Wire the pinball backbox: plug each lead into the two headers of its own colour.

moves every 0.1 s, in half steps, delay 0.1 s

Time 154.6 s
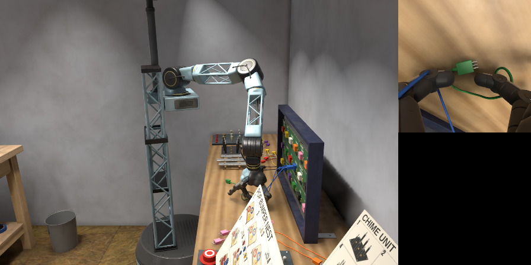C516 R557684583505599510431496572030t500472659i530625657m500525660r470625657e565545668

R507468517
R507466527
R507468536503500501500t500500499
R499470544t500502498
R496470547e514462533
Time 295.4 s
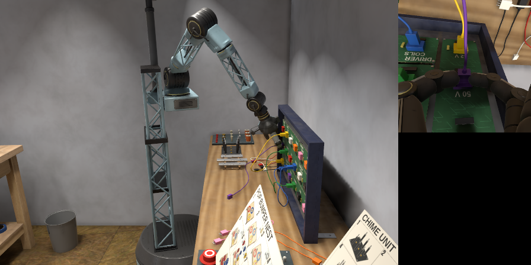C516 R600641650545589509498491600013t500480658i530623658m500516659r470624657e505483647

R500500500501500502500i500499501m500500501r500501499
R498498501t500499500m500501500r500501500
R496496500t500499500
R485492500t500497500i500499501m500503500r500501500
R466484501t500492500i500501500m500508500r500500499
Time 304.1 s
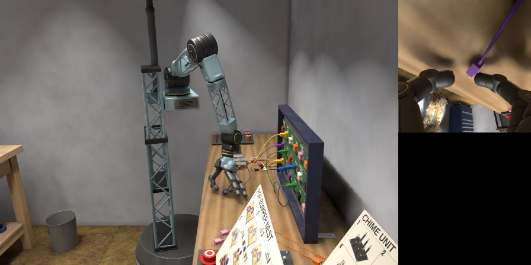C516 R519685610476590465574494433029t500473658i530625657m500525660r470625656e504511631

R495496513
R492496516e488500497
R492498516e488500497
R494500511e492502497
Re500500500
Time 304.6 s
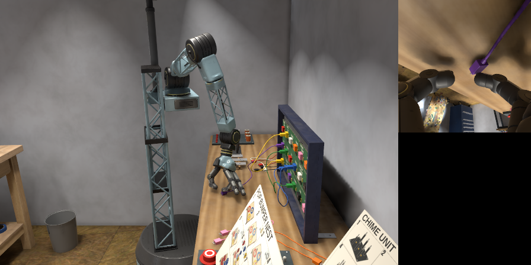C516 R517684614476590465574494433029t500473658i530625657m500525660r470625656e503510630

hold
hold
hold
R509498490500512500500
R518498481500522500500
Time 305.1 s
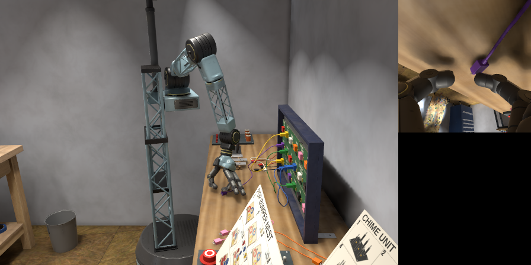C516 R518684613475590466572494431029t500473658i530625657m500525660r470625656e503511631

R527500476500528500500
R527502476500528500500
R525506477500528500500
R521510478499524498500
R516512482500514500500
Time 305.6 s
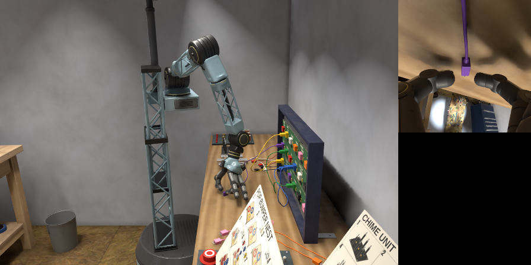C516 R524685607468591473554494416029t500473658i530625657m500525660r470625656e506514630

R511508485
R507502486
R507498486
R506494484499500498500
R507496486
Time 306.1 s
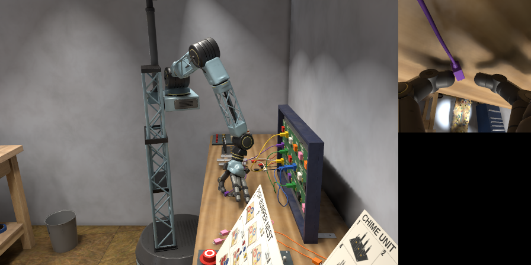C516 R526686603467591473552494415029t500473658i530625657m500525660r470625656e506516630

R505498491
hold
R500498500
hold
hold
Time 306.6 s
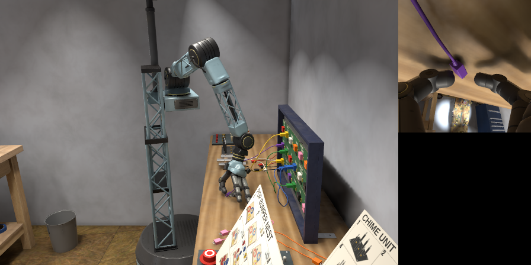C516 R527685602467591473552493415029t500473658i530625657m500525660r470625656e506516630

hold
hold
hold
hold
hold
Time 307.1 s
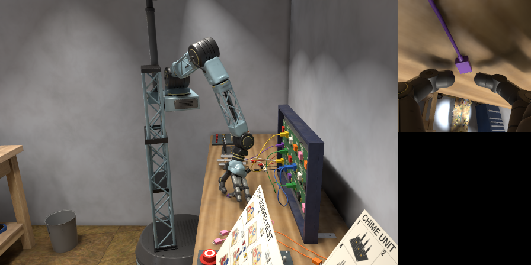C516 R527685602467591473552493415029t500473658i530625657m500525660r470625656e506516630

hold
R501502502500492500500
R503502503500482500500
R506502504499472503500
R507502506499464503500e509494505
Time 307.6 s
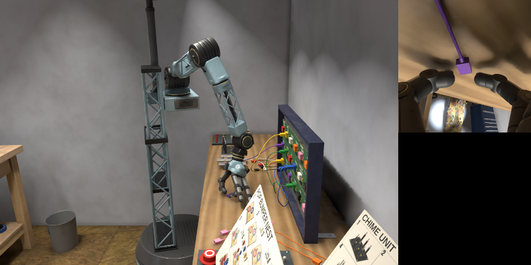C516 R527686602470590470561494421029t500473658i530625657m500525660r470625656e507515630

R507504506498460501500
R505504507498462501500
R510506509498472501500
R514508512500482500500
R513508510500490500500
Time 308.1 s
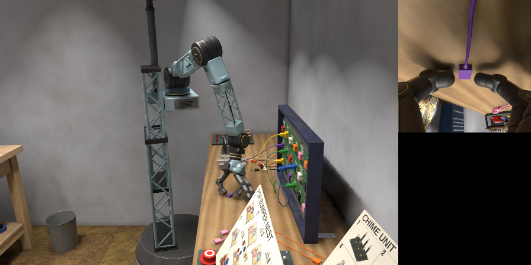C516 R530687604479590462580494441029t500473658i530625657m500525660r470625656e510515631

R508504508
R504502505
hold
hold
hold
Rt500503500m500497500
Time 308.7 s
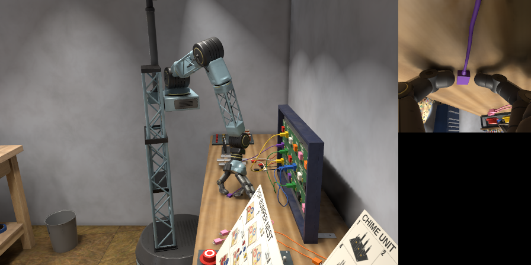C516 R531688605479590461581494442029t500473658i530625657m500525660r470625656e511515632

R500500500t500505500m500495500
hold
Rt500504500m500495500
Rt500503500m500495500
Rt500503500m500495500
Rt500499500m500499500
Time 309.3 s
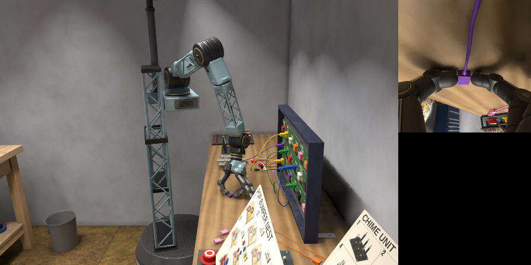C516 R531688605479590461581494442018t500478658i530625657m500519660r470625656e511515632

Rt500500499i500497502m500497498r500497503
Rt500501498i500493506m500496497r500493506
Ri500493506r500493506
Rt500503499i500492506m500496499r500492506
Ri500492506r500492506
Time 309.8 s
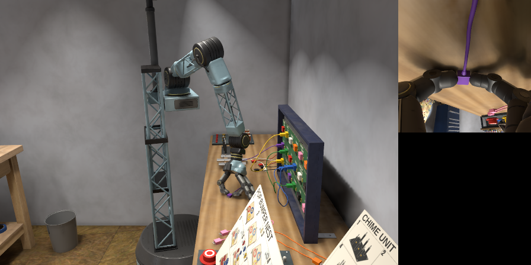C516 R531688605480590461581493442016t500478657i530621660m500517659r470619662e511515632

Ri500492506r500492506
Rt500503499i500492506m500496498r500492505
Rm500495498r500492505
Ri500492506r500492505
Rr500492504
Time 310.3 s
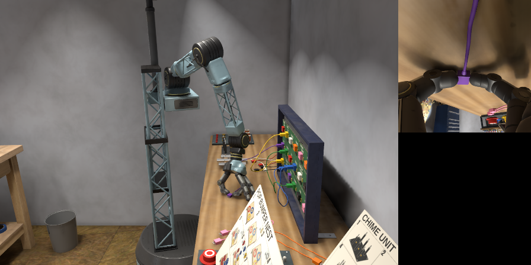C516 R531688605480590461581493442016t500478658i530618662m500517660r470607670e510515632

R498500501t500506497m500492496r500496502
R499496503t500509496i500492506m500486493r500498501
R500486504t500510495m500484492r500497502
R502472506501498502500i500492505r500495502e498472510
R503462501501488502500t500510495i500492505r500495503e489464511
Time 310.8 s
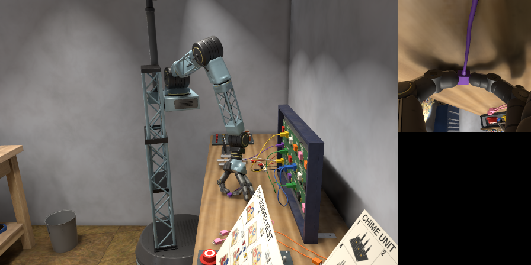C516 R532686606480590461581493442014t500479657i530612667m500516659r470600674e510512633

R500462496501474502500i500492505r500496502e482464508
R496470491503460501500i500492505
R495478487503448501500i500492505r500498501
R493480483502442499500i500492504e455474495
R493482483502440499500e441478490
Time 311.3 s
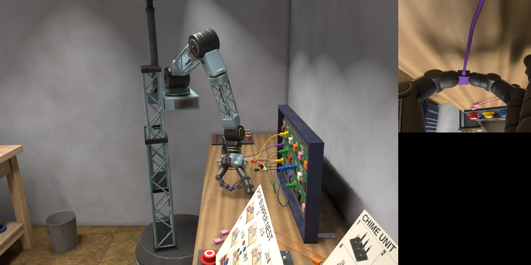C516 R531678604492590458595495471014t500479657i530601674m500516659r470595676e503504634

R492482482502440499500e437480490
R492482482502438499500i500497501e433480491
R493482483502438499500e431482490
R496482486502440499500e431486490
R504484490503440501500e433490491
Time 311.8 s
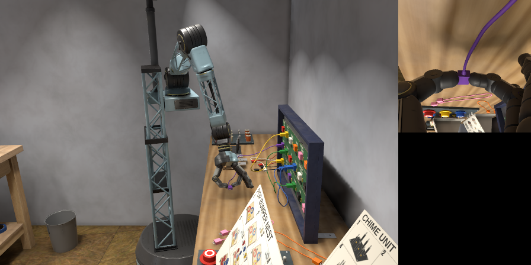C516 R530674599514591461597495524014t500479657i530595676m500516659r470595676e488499632

R512486497503440501500e439494493
R518486501502440499500e446496495
R520486507502440499500e450498495
R522486506502440499500
R524488505500440500500
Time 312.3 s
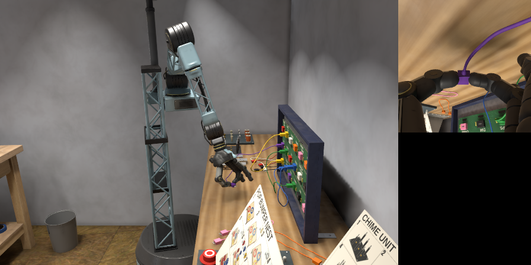C516 R534670600531592475571495570014t500479657i530594676m500516659r470595676e476497630

R521488504500440500500
R522488506502438499500
R524486505502440499500
R526488506500444500500
R542490506500454500500
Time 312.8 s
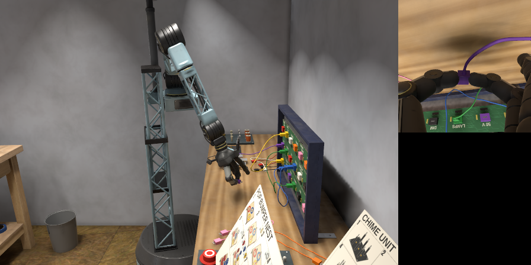C516 R540667602538592494526496597014t500479657i530594676m500516659r470595676e466500628

R563494506500468500500
R584498504500482500500
R597500505
R597500505e584508504
R590500501500500500500e578508506
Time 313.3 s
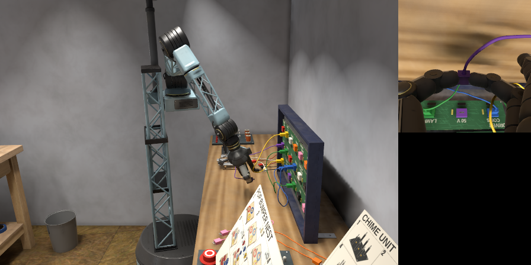C516 R559666603538592502505496600014t500479657i530594676m500516659r470595676e479504628

R575500499e566510507
R562500498e550512505
R543500499e535508505
R525500498e520504502
R511500500e509502501
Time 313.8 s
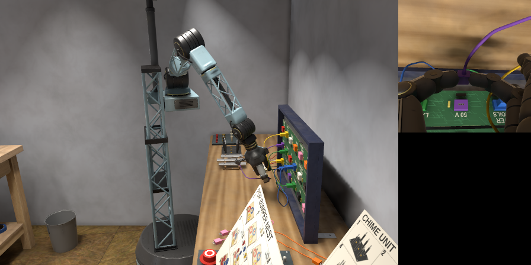C516 R575666602538592502505496600014t500479657i530594676m500516659r470595676e491506629

R504498498e502500499
hold
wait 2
Ri500510495m500484492r500510495
hold
Ri500510495r500510495
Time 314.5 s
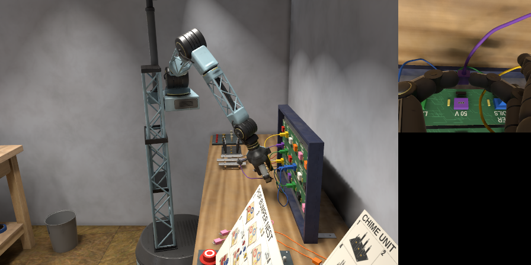C516 R576666602538592502505496600014t500479657i530599674m500516659r470599674e491506629

Ri500510494r500510494
Ri500510494r500510494
Ri500510494r500509494
Ri500509493r500509493
Ri500509493r500508494
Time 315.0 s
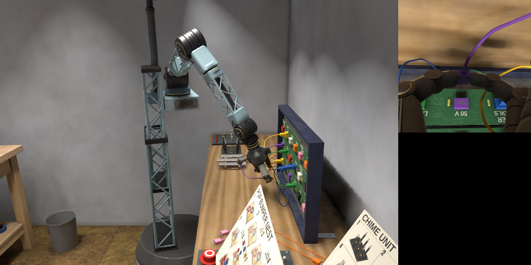C516 R576666602538592502505496600014t500479657i530614665m500516659r470614666e491506629

hold
hold
hold
hold
R506500500
R517498499
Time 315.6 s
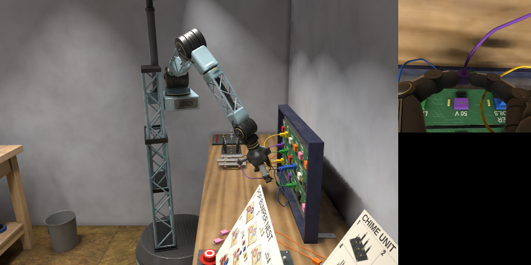C516 R576666602538592502505496600014t500479657i530621660m500516659r470621661e491506629

R528498499
R536498498
R539498499
R538496497499500498500
R532496499
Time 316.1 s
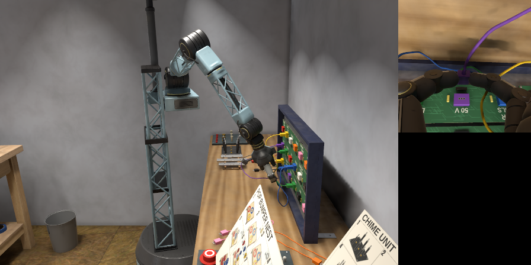C516 R584666602538592502505496600014t500479657i530621660m500516659r470621661e497508630

R522498500
R513500499
hold
hold
hold
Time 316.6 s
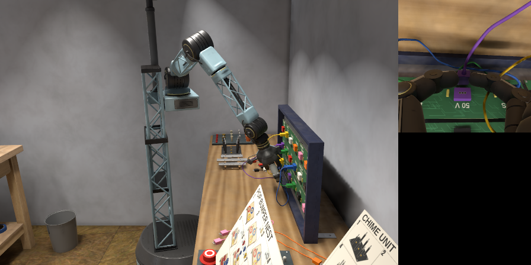C516 R588665601539592502505496600014t500479657i530621660m500516659r470621661e499508630

R512492502501500497500
R522488501
R526490500
R522494501
R515498500
R511498500
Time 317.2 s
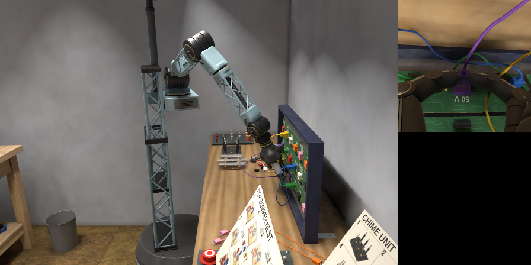C516 R593664602540592502505495600014t500479657i530621660m500516659r470621661e501509631

R508500499
R511500500
R511502500
R513502499
hold
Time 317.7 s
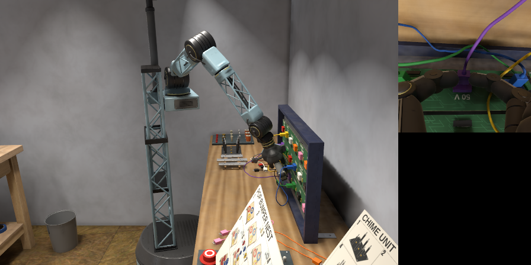C516 R594664601540592502505495600014t500479657i530621660m500516659r470621661e502510631

hold
R509500501
hold
Rt500503499i500502498m500494498r500503497
Rt500512494i500497502m500481489r500501499
Rt500520488i500492506m500469479r500497503
Rt500523486m500465475r500493505
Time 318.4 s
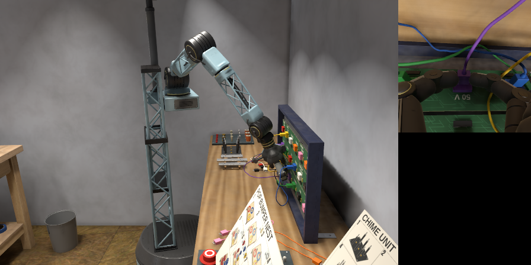C516 R594664601540591502505495600014t500479657i530621660m500516659r470620661e502510631

Ri500492506r500492506
Ri500492505r500492506
Rt500523486i500492505r500492506
Ri500492505
Rt500524486i500508495r500507494
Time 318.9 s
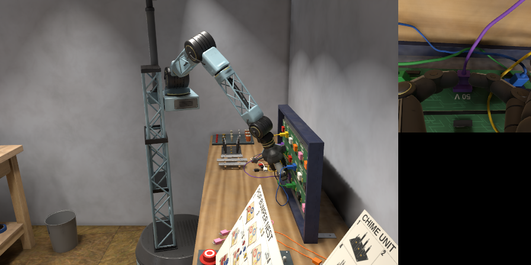C516 R594664601540591503505495600013t500479657i530608669m500516659r470616664e502510630

Ri500516488r500515486
Ri500517487r500518482
Ri500512490r500511489
Rr500500501
Rr500493507
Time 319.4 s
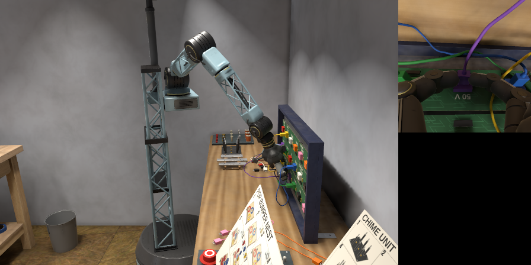C516 R594664601540591502505495600013t500480657i530624657m500516659r470629652e502510631

Rr500493507
hold
hold
hold
R513502501500498500500
R518502501
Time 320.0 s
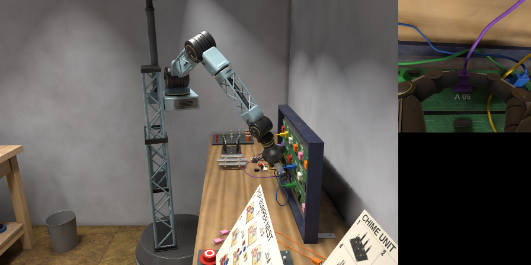C516 R595664601540591502504495600013t500480657i530626655m500516659r470621660e502510630

R520504500500498500500
R524504501500498500500e519508505
R526504500e521510504
R526504500e522506506
hold
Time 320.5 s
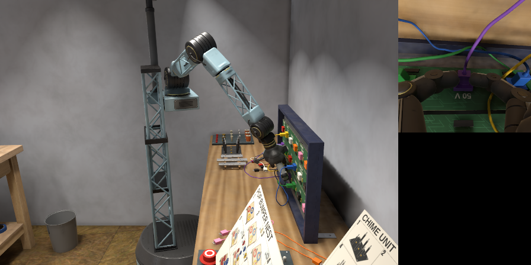C516 R596664601541591503503495600013t500480657i530626655m500516659r470622660e503511631

hold
R511502500500500500500t500505498i500499501m500483491r500503497
R501500502t500495501m500507501
R498500501t500491502m500512501r500504496
Rt500491501i500499501m500514501r500507493
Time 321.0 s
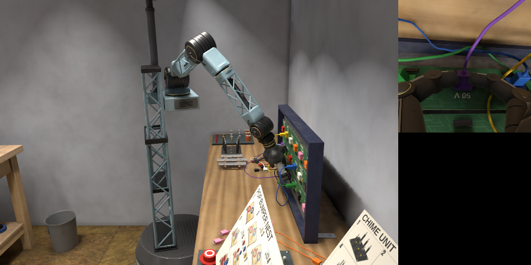C516 R596664601541591503503495600021t500476658i530625656m500520659r470621660e503510630

R496498502t500492501m500509501
R489492500t500498500m500501500r500506494
R471484499t500501500m500497500r500508492
R457476501r500508491
R442466503t500502500r500507493
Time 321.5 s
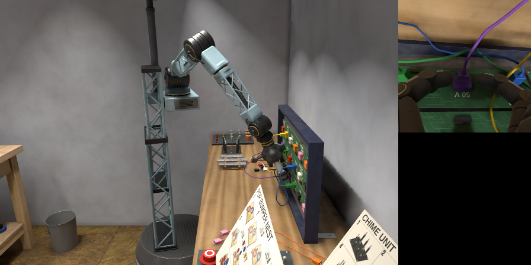C516 R591661601541591503503495600031t500471658i530625657m500526660r470625657e498507631

R436458503r500502498
R430454504r500501499
R428450504
R425444508r500501498
R423440513501502502500
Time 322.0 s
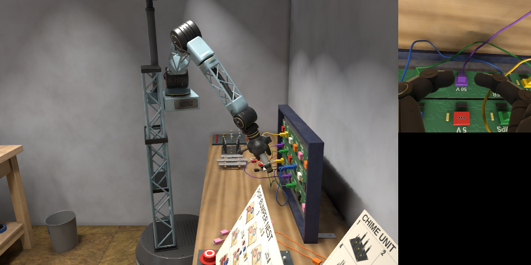C516 R573649602541591502503496600030t500472658i530625657m500525660r470623659e482494633

R423436524502504504500r500504496
R425434534502506506500
R426434542503506507500e469418556
R431440548504506509500r500504496e480418561
R447452566502506510500
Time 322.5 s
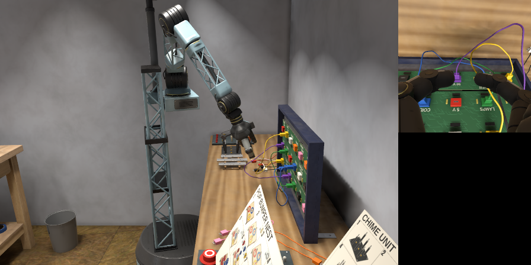C516 R554633611537593501509495599030t500472658i530625657m500525660r470623658e472474645

R461466584501508508500r500501499
R477478601503508507500r500502498
R485486608504508509500
R488490611504506509500r500504496
R491492612502506510500
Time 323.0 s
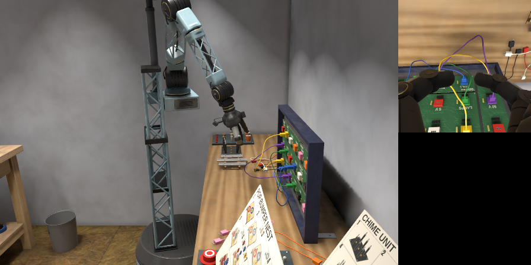C516 R548627635530595500516495599029t500472658i530625657m500525660r470622660e478460661

R490492611501508508500
R496496608503508507500
R500502602504508509500
R505510595504506509500
R511514589503506507500
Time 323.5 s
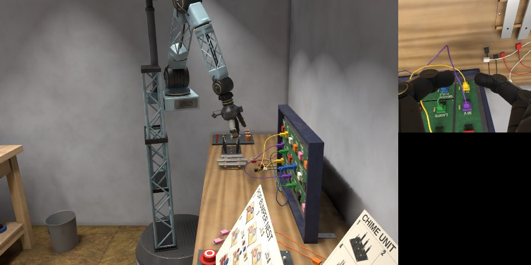C516 R547627662524597500523494597029t500472658i530625657m500525660r470622659e492451676

R512516584503506507500
R511516582503508507500
R513516581503508507500
R512516580503506507500
R510514576503506507500
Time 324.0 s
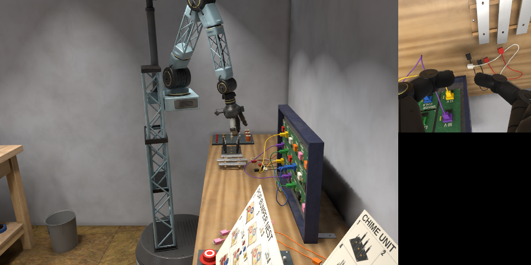C516 R550631683518598501530494595029t500472658i530625657m500525660r470622659e509451688

R508512560502504506500
R507508536
R503504516501502502500
hold
hold
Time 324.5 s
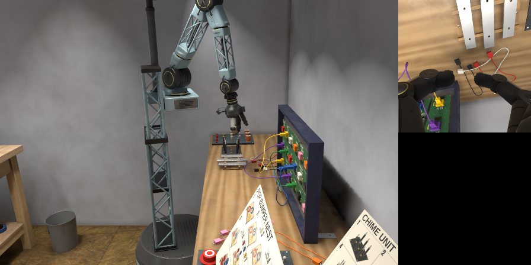C516 R551633692515599501533494594029t500472658i530625657m500525660r470622659e517451694

hold
hold
B500500505
B500500512
B500500522
R501500502 B500500530
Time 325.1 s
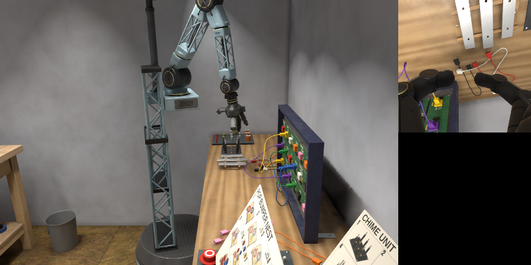C516 R552633694515599502531494595029t500472658i530625657m500525660r470622659e518451695

B500500538
R501500502 B500500545
B500500553
R499500503 B500500560
B500500566
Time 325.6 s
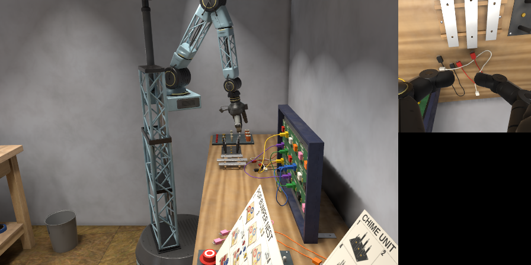C516 R558633711515599504516494599029t500472658i530625657m500525660r470622659e524451708

B500500570
R500498500500498500500 B500500574
B500500578
B500500581
B500500583
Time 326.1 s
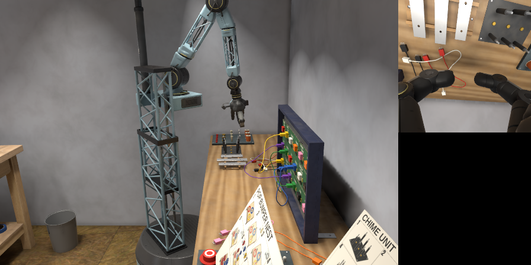C516 R561633739513599508489494599029t500472658i530625657m500525660r470622659e530451728

B500500584
B500500584
B500500583
B500500580
B500500577
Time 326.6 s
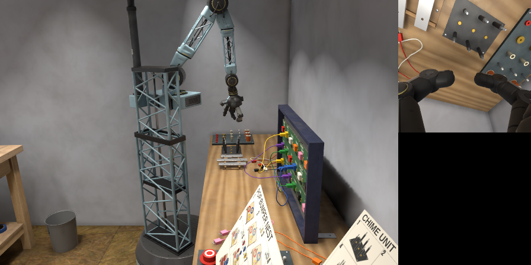C516 R556633772510599511461494592029t500472658i530625657m500525660r470622659e529451752

B500500574
B500500570
B500500564
B500500558
B500500551
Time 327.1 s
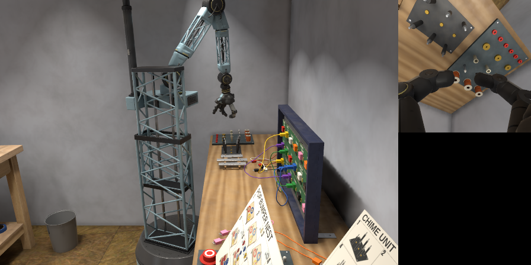C516 R545633797507599513439494579029t500472658i530625657m500525660r470622659e523451771

B500500544
B500500536
B500500528
R501500497 B500500519
R501500497500502500500 B500500510
